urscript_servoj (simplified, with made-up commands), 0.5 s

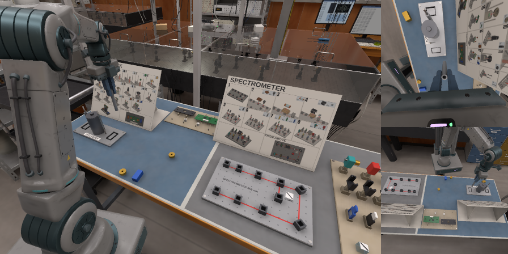R joints 3 18 24 89 -7 75 -53, 537 130 235, 0 0 -100, 96 -26 0, 13. Torso joints 494. Base. Camera -78 -333 595, 77 16 -62, 19 -98 -1
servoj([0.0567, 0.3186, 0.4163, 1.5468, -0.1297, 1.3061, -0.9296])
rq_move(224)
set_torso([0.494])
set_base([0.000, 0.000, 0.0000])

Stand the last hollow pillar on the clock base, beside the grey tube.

servoj([-0.1046, 0.3514, 0.4592, 1.4724, -0.1514, 1.3551, -0.7343])
rq_move(234)
set_base([0.000, 0.000, 0.0001])
